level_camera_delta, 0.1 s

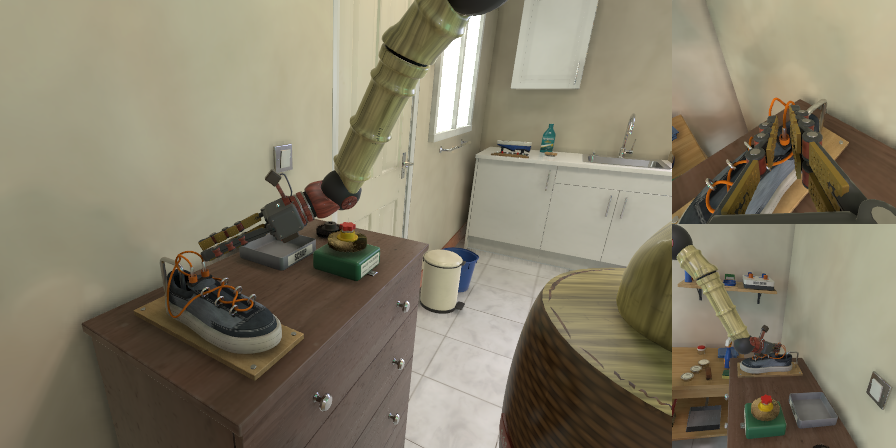R -235 286 650, -89 38 -25, -26 1 96, 16. Base. Camera 440, 0 33 94, 100 -1 0

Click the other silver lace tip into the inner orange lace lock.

R520474506500501499534 B500500500
